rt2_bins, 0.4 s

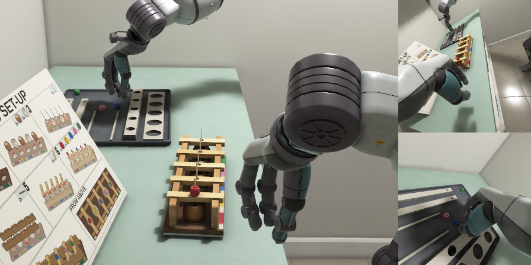R 737 -553 61, 1 0 -100, 38 -93 1, 24, tips 22 36 153, 34 80 154, 9 80 155. L 638 349 142, 0 0 -100, -15 99 0, 20, tips 21 -38 153, 30 -78 155, 6 -78 154. Base. Camera 923 974 559, -25 -89 -38, -96 26 2

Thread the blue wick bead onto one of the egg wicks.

0 134 129 107 128 128 128 205 128 128 128 128 128 128 128 128 128 128 128 128 128 128 128 212 128 128 128 128 128 128 128 128 128 128 128 128
